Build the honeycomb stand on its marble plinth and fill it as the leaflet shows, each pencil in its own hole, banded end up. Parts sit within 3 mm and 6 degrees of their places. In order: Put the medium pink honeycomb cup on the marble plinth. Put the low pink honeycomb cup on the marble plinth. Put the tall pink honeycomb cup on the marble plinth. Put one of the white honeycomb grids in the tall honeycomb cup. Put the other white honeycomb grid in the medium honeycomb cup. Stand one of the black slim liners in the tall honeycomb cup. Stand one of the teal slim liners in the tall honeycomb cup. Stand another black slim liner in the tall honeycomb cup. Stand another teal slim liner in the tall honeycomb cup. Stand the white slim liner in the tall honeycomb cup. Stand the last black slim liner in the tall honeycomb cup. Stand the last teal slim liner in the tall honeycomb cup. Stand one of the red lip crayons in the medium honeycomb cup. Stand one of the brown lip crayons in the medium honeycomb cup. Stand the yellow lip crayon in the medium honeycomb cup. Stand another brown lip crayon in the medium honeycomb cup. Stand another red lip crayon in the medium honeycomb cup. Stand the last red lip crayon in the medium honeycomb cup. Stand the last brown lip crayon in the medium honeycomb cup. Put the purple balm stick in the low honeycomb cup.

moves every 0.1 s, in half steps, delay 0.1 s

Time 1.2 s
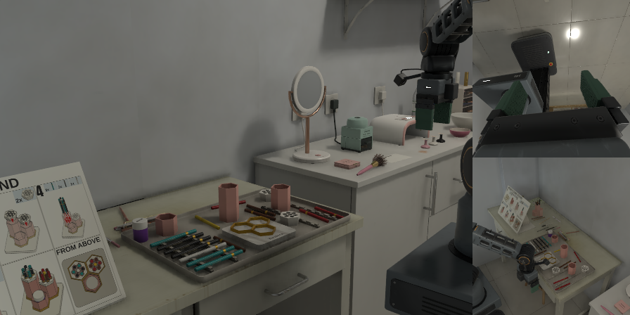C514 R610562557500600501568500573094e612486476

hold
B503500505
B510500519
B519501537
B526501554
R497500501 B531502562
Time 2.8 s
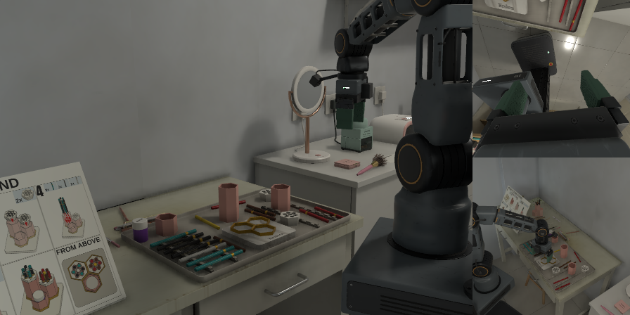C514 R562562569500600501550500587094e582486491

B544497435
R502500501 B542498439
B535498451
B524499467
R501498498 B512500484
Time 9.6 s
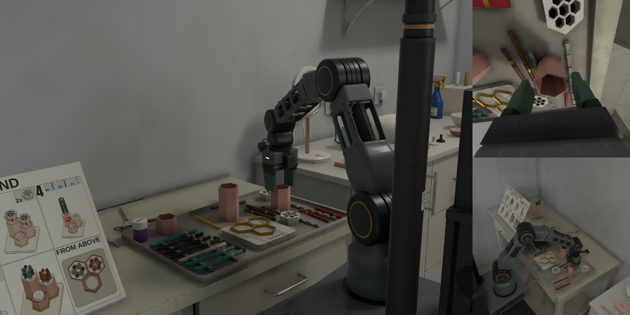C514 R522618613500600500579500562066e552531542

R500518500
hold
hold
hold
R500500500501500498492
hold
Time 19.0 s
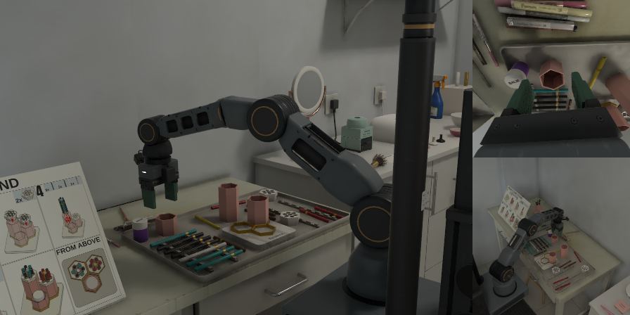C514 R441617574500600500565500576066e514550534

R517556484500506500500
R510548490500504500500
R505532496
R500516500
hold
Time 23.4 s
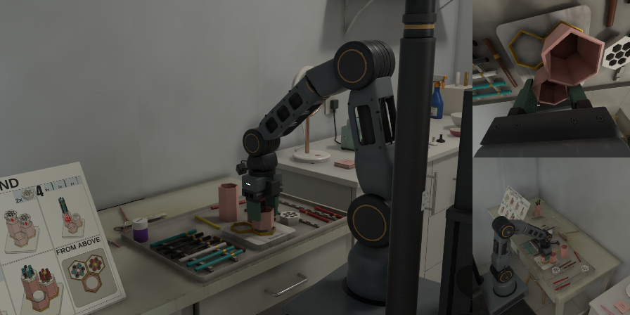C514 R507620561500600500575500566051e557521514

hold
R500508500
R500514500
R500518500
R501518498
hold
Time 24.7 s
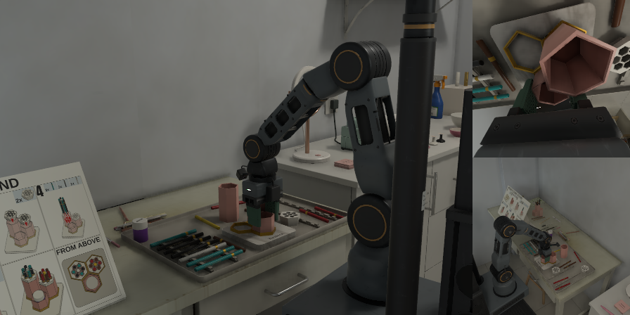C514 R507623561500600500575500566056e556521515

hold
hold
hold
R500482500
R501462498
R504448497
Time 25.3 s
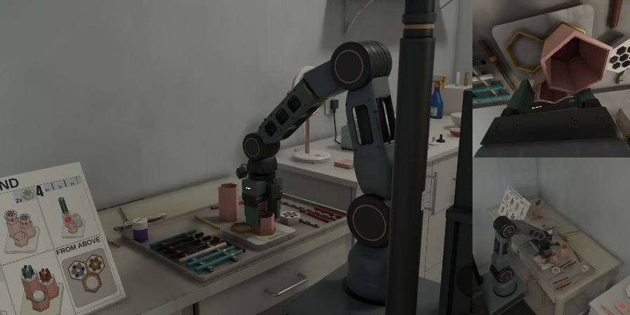C514 R507621562500600500575500566066e556521515

R503444499
R493440517500498500500
R480444537500494500500
R464452560498492499500
R453460572500490500500
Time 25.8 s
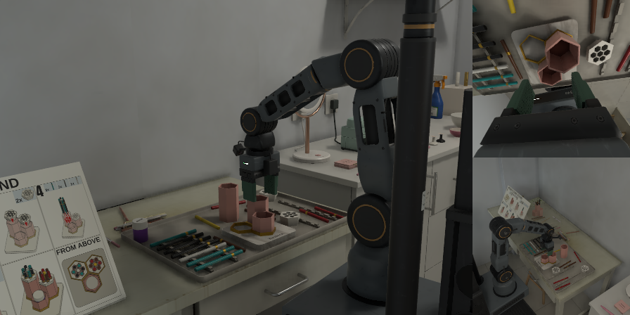C514 R505606566500600500573500568066e560520511

R446470580500490500500
R444478584500492500500
R444490584500492500500
R447498578502490501500
R458508562502492501500
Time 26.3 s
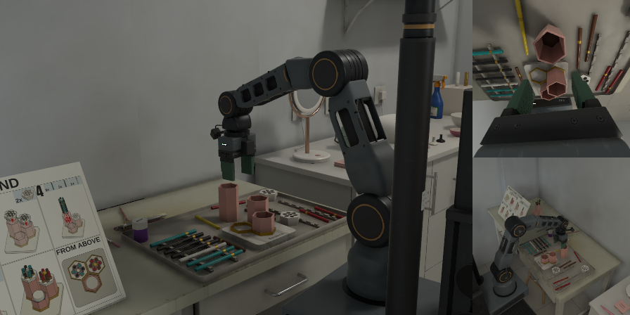C514 R489600590500600500566500575066e544528530

R470518543501494503500
R484528521
R494530506
R501520498
hold
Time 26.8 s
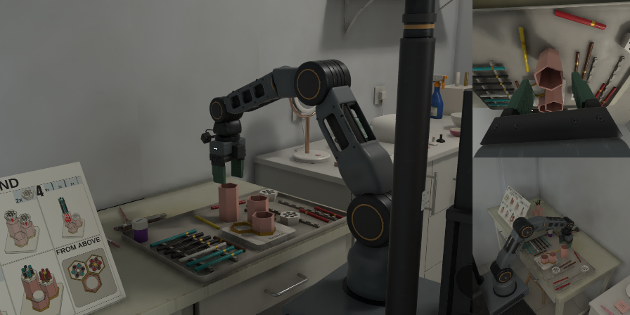C514 R485606595499600500564501577066e540532535

hold
hold
R498508499500504500500
R496518495501508498500
R496528495
R499534497500504500500
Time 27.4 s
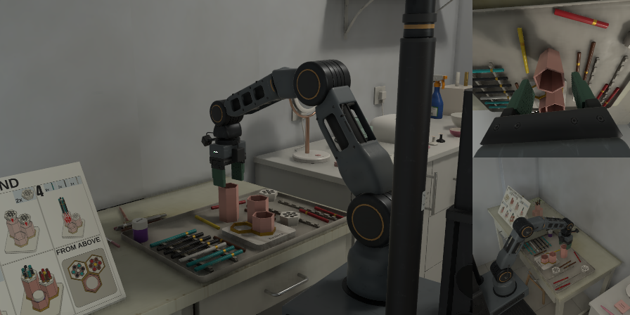C514 R485607595500600500566500575066e540532535

R501530498
R501520498
R500508500
hold
hold
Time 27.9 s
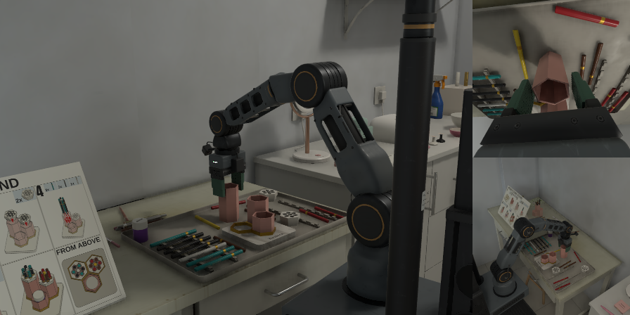C514 R485614594500600500568500574066e538533536

hold
R500500500500500500492
hold
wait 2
R500500500500500500492
hold
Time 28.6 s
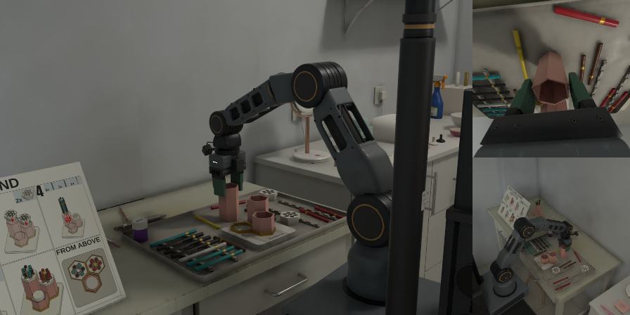C514 R485614594500600500568500574051e538533536

R500500500500500500492
hold
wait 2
R500488500
R501470498
R501450485500502500500
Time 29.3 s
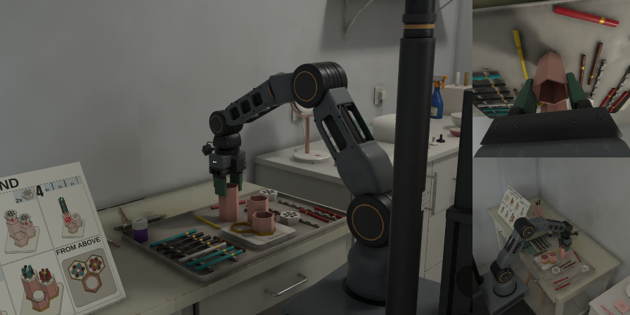C514 R485613594500600500568500574051e539533536

R500436462500504500500
R503434436500506500500
R507444415500508500500
R514462410500508500500
R522484412498508499500
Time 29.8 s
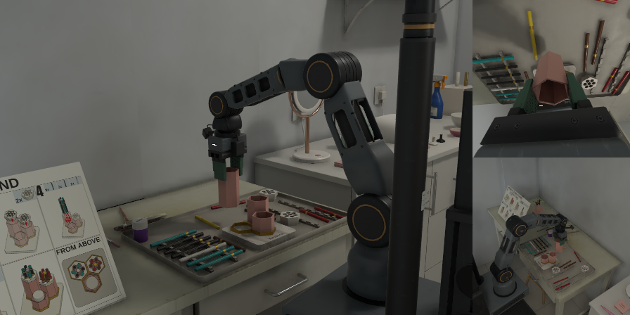C514 R486597579499600501571500570051e548524522

R529510429498508499500
R534534453498506499500
R530546478
R518546492
R508532498
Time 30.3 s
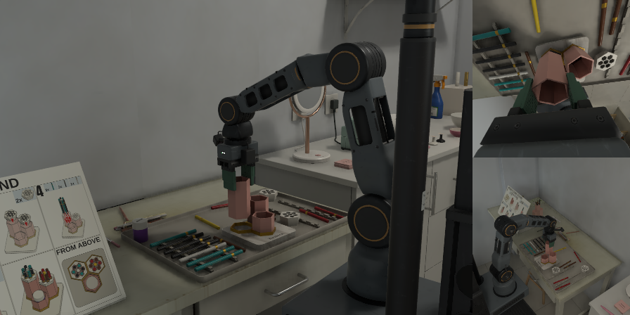C514 R493602566500600500575500567051e554522515

hold
hold
hold
hold
R500508500
R500514500
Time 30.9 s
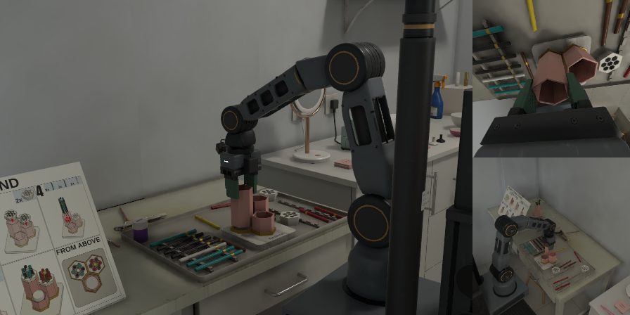C514 R494606566500600500575500567051e553522516

R500518500
R500516500
R499514502502500501500
hold
hold
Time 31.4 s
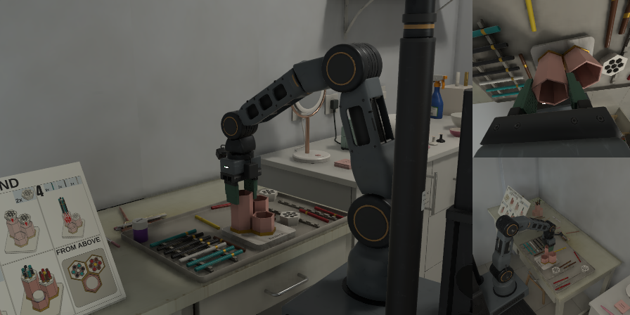C514 R494610566500600500575500567051e552522517

hold
R499502502502500501515
hold
hold
hold
hold
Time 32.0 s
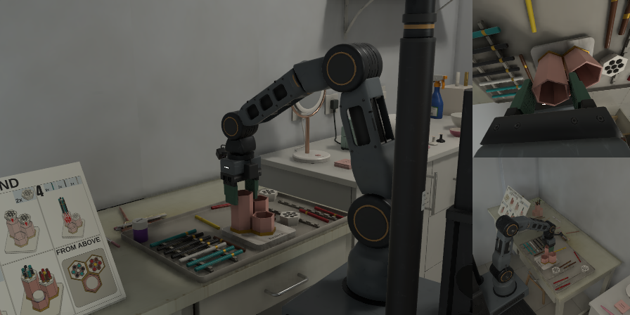C514 R494610566500600500575500566066e552522517

R500498500500500500500
hold
R500500500
hold
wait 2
R500480500
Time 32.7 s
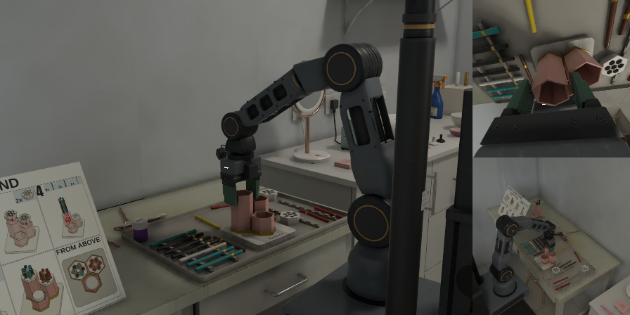C514 R494610566500600500575500566066e552522517

R501460503500498500500
R501456512500492500500
R499466527500484500500
R506478548500474500500
R513486568500466500500
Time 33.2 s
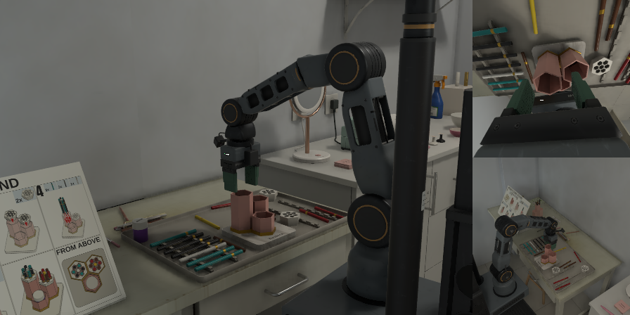C514 R494601570499600500569500573066e554522516

R521496588500462500500
R526502600500464500500
R529508606500466500500
R530512605500466500500
R530518605501468498500
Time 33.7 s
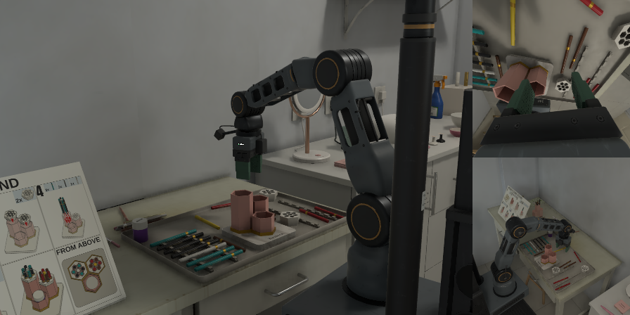C514 R500601595499600499541501591066e549526528

R532522606503468499500
R533528604502468501500
R534532602502468501500
R531540596500466500500
R529548586500464500500
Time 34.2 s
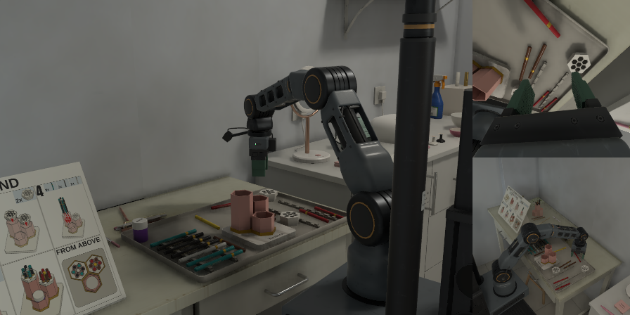C514 R509608622499600500512500599066e546536547

R522554569502464501500
R517556550503468499500
R507552529503478499500
R502546513
R501526503502498501500
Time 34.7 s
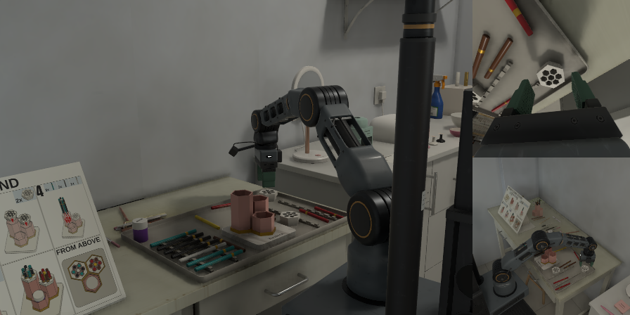C514 R513623636500600500485500599066e545550561

R500508500
R500500500500500500500
R498500499
hold
hold
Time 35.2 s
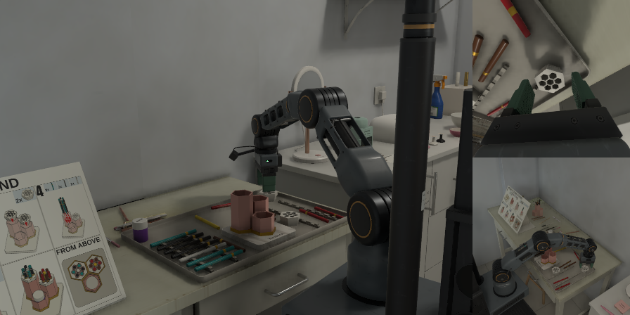C514 R513624636500600500485500599066e545550561

hold
R501514498
R502526496
R502528496
R501522498
R500512500
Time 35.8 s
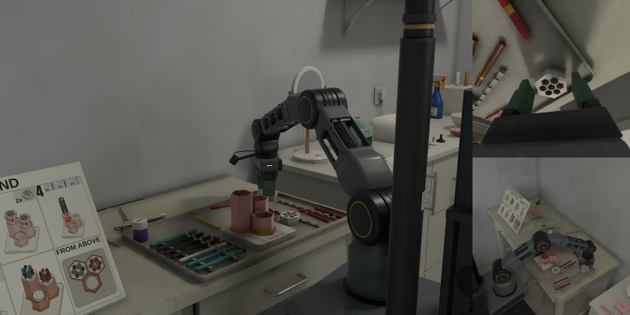C514 R514629635500600500485500599066e545551562

hold
hold
hold
hold
R500500500500500500492
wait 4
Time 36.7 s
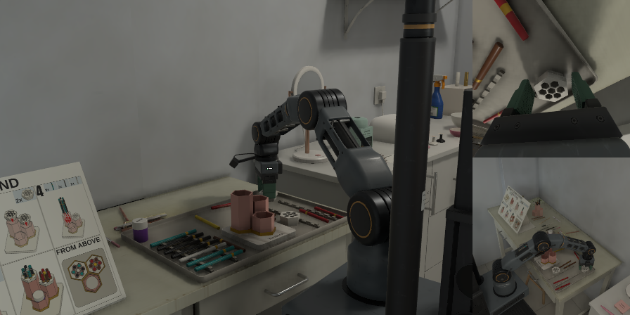C514 R514630636500600500485500599064e545551562

R500500500500500500492
hold
R500500500500500500492
hold
hold
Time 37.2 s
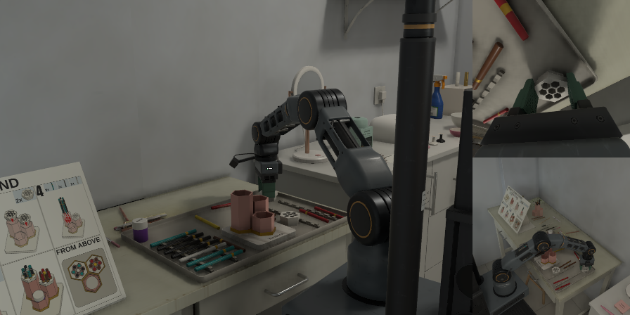C514 R514630636500600500485500599050e545551562

R500490500
R499474497
R496456486
R487448466
R480444444500498500500
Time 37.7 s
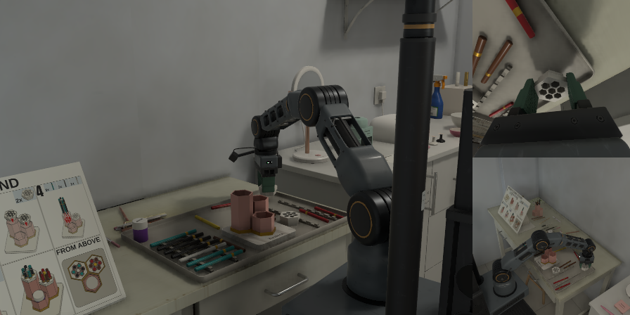C514 R513623634499600500485500599050e545549560

R473444427
R472448417
R469452413498498499500
R470454412
R468456411500498500500
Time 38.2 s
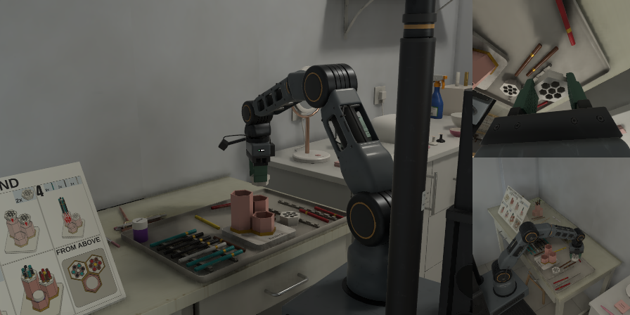C514 R505608611500600501484499599050e546532541

R469458409
R468462406497498501500
R470464407497498501500
R469466404498498499500
R471470405498498499500
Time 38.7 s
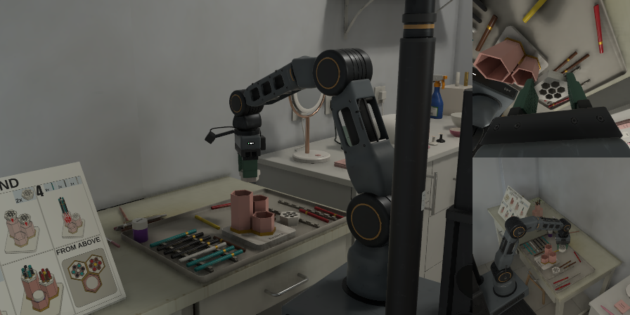C514 R498599589499600501482499598050e549525527

R473476406500496500500
R479486416
R487500432
R494516456
R498528478
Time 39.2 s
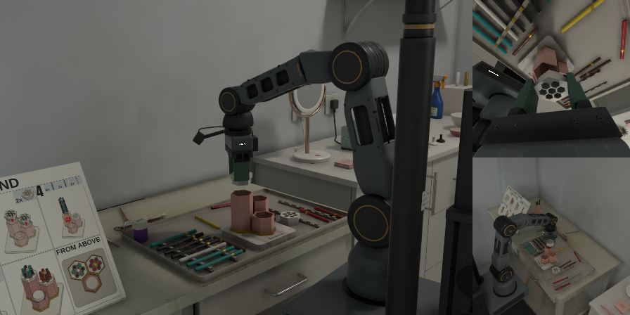C514 R492596566500600501480499598050e555521514

R500526496
hold
R500502500
hold
hold
R500506500497500501500
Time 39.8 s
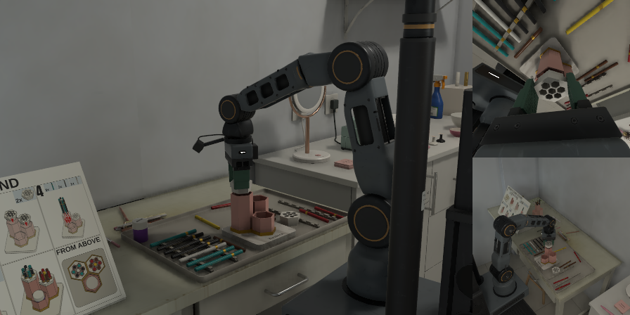C514 R492599566499600500480499598050e555521515

R500512500
R500518500499502502500
R500520500
R500518500
R500512500
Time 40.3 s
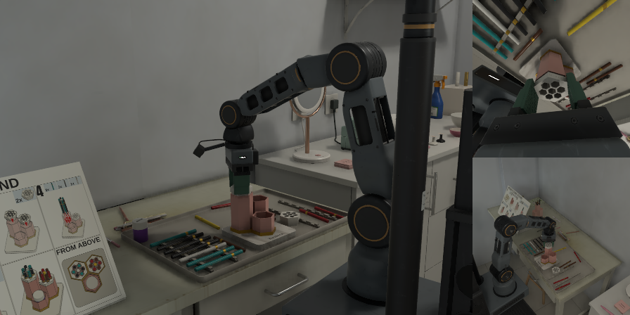C514 R492604566499600499481500598050e553522516

R500506500
hold
hold
R498504499500500500516
hold
hold
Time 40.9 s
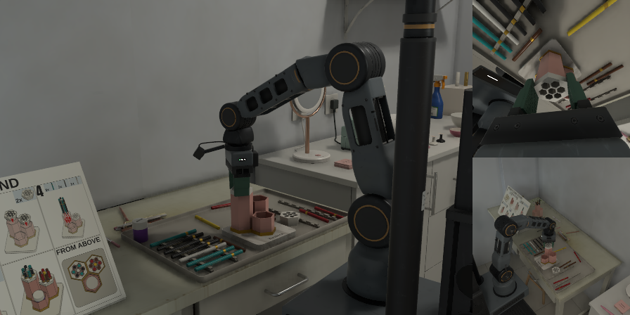C514 R492604565499600500481500598050e553522516

hold
hold
hold
hold
hold
R500482500
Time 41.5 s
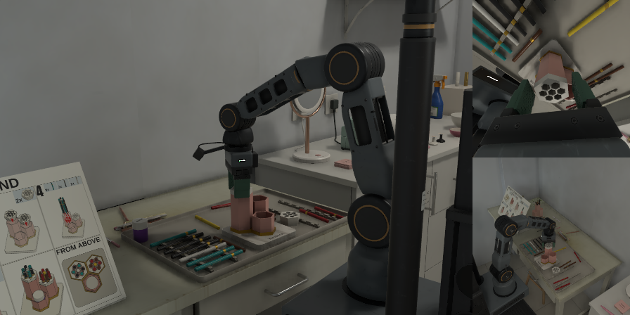C514 R492605565499600500481500598066e553522516

R497464501500502500500
R495458502500510500500
R497466505500520500500
R510476512500528500500
R525486520500532500500
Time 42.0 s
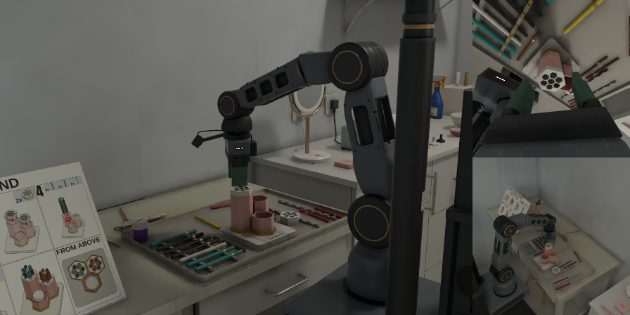C514 R492596567499600500494500600066e555521514

R540496526500536500500
R552506530500536500500
R564516534500536500500
R571524538498536499500
R572532539499536497500
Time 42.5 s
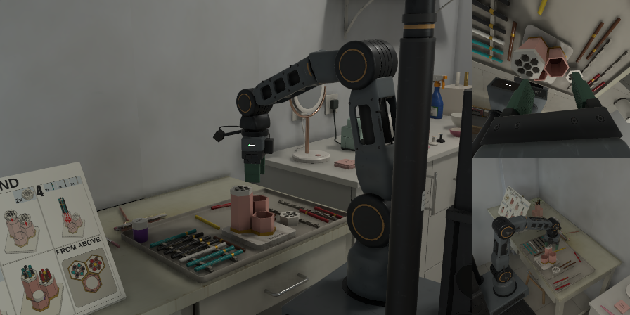C514 R505598574498600500524501597066e558521514

R572540536501534498500
R568546534501534498500
R564548529501536498500
R551552523501536498500
R541554517500534500500
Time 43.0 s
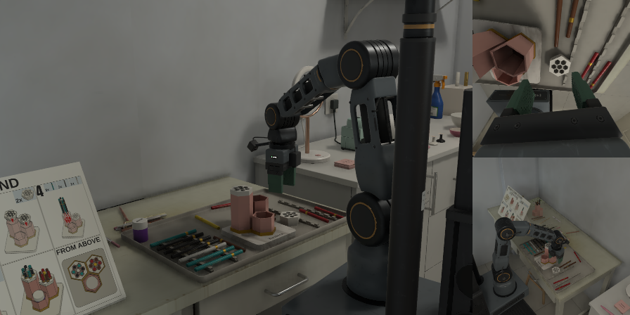C514 R523609583499600500554501584066e560521517

R524554510500532500500
R511550501501528498500
R502546496501518498500
R497538496
R496522498500502500500
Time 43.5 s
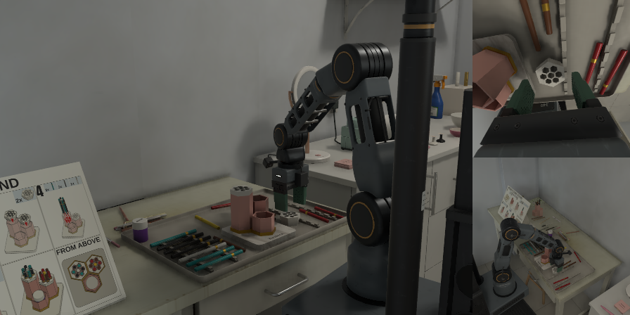C514 R527623584500600500572500569066e558523524

hold
hold
hold
R499510502
R499522502
R500524500
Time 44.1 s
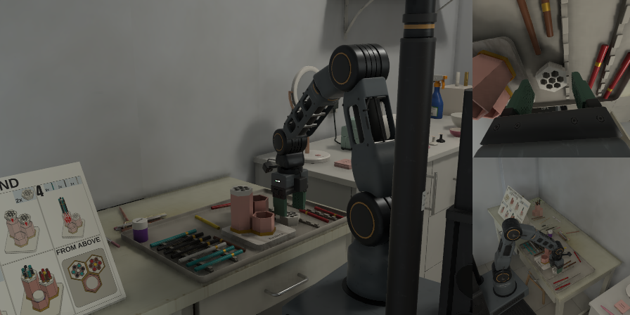C514 R527626584500600500573500569066e557523525

R500518500502500501500
R500510500
hold
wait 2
R500500500500500500492
hold
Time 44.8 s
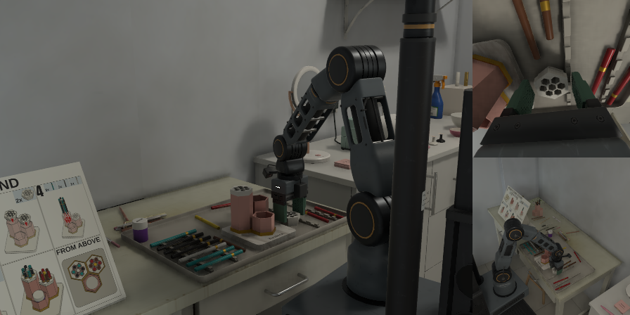C514 R527629584499600500573500569066e556524527

hold
R500500500500500500492
hold
R500500500500500500492
hold
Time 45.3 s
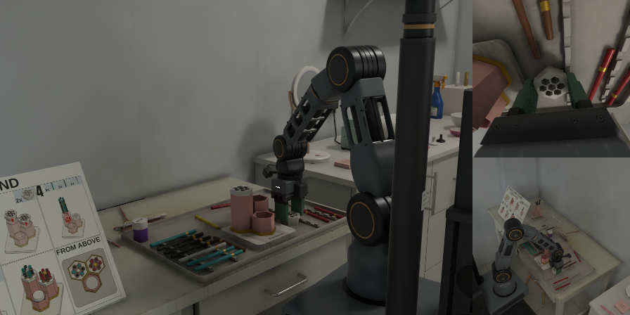C514 R527629584499600500573500569051e556524527

hold
R500488500
R502470501500500500492
R501458503500508500500
R500460504500520500500
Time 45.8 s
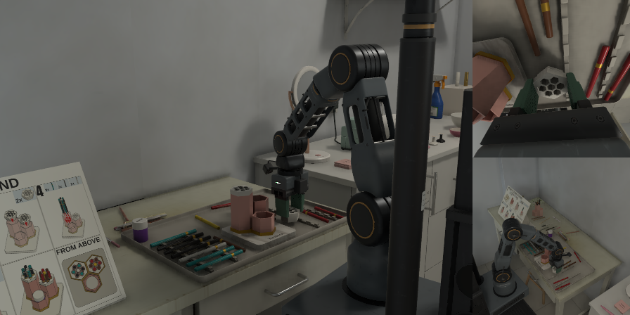C514 R527624585499600501574500567050e558523524

R495460504500532500500
R488458501500538500500
R479454498500538500500
R472454494500538500500
R468454492500540500500
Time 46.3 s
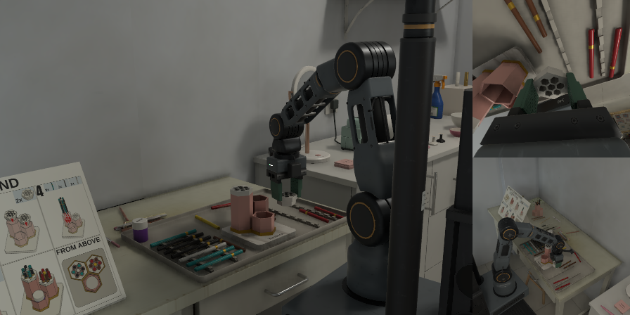C514 R524613585500600501590500543050e559522520

R463456489500540500500
R459458487500538500500
R459460487500538500500
R460466486499540502500
R461472484499540502500
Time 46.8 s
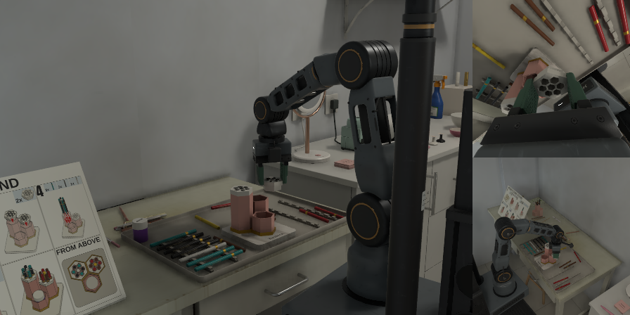C514 R514602581500600501600500508050e559521517

R465480481500540500500
R469490481500538500500
R475502482500534500500
R483514484500528500500
R490526488500518500500
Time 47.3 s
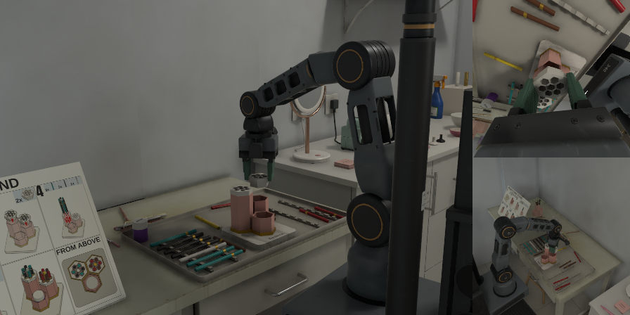C514 R505600576500600501596500472050e557521516

R496534495
R498532499
hold
hold
hold
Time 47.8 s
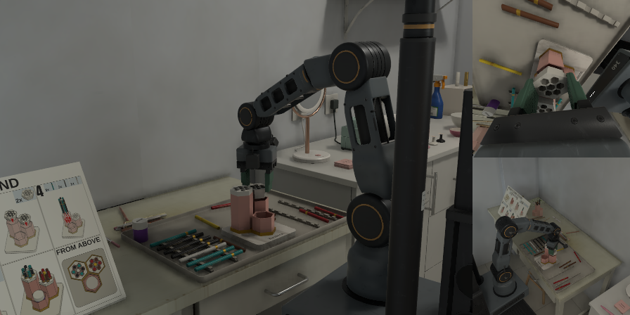C514 R504606575500600501595500468050e556522517

R500506500500502500500
R500512500
R500518500
R500520500
R500518500
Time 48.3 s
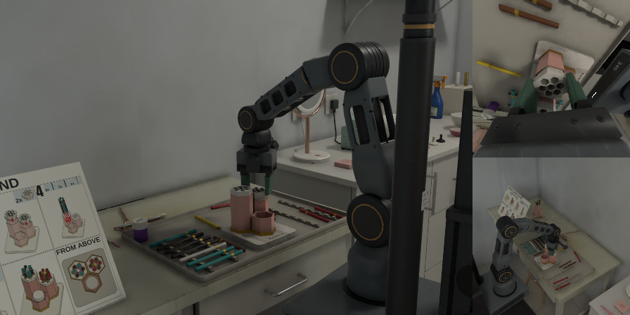C514 R504608575500600501595500468050e555522518

R500514500
hold
hold
hold
R500502500500500500516
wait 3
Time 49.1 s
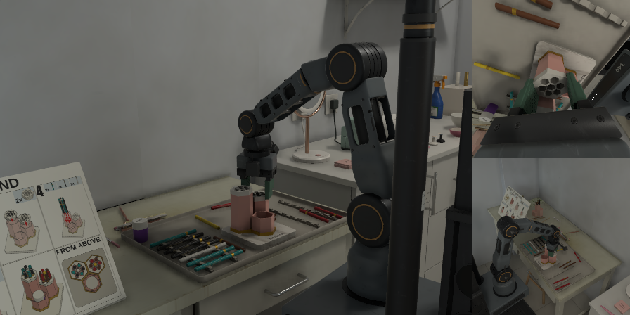C514 R504611575500600500595500468050e555522519

hold
hold
hold
hold
R500488500
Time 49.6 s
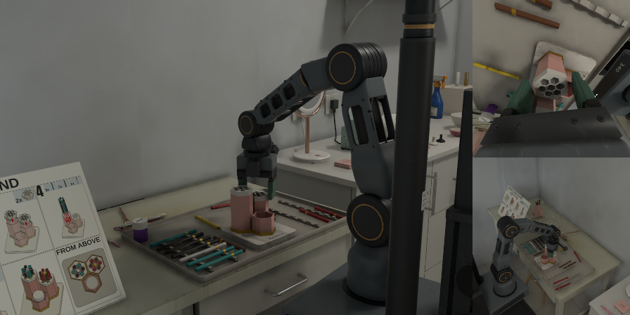C514 R504611575500600501595500468066e555522519

R500478500
R500482500
R500492500
hold
hold
